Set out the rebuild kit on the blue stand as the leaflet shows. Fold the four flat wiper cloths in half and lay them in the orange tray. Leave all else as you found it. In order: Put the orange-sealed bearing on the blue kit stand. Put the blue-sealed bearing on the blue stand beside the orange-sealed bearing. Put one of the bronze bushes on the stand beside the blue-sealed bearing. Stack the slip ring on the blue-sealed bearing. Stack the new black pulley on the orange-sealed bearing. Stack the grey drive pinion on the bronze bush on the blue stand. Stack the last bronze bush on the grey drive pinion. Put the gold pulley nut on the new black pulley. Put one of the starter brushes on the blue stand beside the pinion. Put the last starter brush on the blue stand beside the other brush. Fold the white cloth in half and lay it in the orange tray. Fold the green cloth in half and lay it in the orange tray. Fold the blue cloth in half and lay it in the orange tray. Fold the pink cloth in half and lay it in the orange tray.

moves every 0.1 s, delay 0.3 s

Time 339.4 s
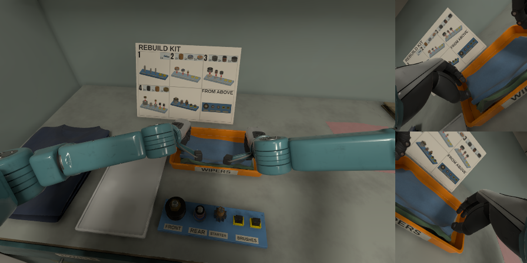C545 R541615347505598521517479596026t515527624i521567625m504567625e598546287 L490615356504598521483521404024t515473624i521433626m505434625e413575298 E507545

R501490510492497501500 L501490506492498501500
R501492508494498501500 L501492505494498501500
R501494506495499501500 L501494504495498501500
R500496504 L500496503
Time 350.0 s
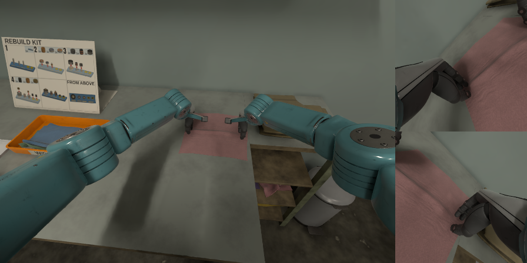C545 R545631383500600500513499599020t515521624i521556626m504557625e567558295 L493631390500600500487500401010t515473624i521450625m504446625e448569306 E507545

Rm500495500 Lt500496499i500499500m500501499
Rm500495500 Lt500491499i500502500m500501499
Rt500504500i500499500m500499499 Lt501488497i499504498m500502498
Rt501509499i500496499m500499498 Lt501489498
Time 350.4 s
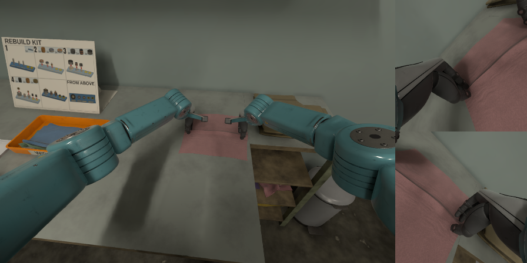C545 R545631383501600500513500599017t515522624i521555625m504552625e567558295 L493630390500600500487501401005t515473624i521456624m504450626e448569307 E507545

Rt501512498i500494498m500498498 Lm500502499
Rt500505501i500496501m500497501 Li500505498
Rt500503501i500498501
Rt500503501i500497500
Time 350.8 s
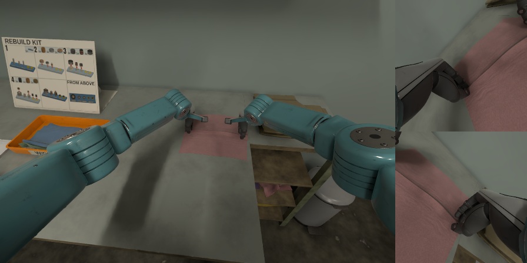C544 R545631383501600500513500599010t515526624i521553625m504549624e567558295 L493631390500600500487500401000t515468624i520455624m504452624e448569307 E507545

Rt500506500i500496499
Rt500507500 Lt500491498
Rt500507500 Lm500501500
Rt500504499i500499500m500499499
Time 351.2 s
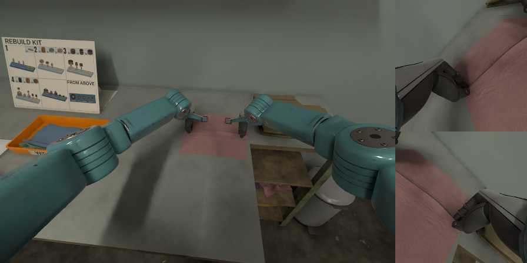C544 R545631383501600500513500599002t515531625i521548625m504547625e567558295 L493631390500600500487500401000t516468624i521455624m504453624e448569307 E507545

Rt500509497i499496498m500497498
Rt501513496i499493497m501496498 Lt500490498m500501500
hold
Lt500490497
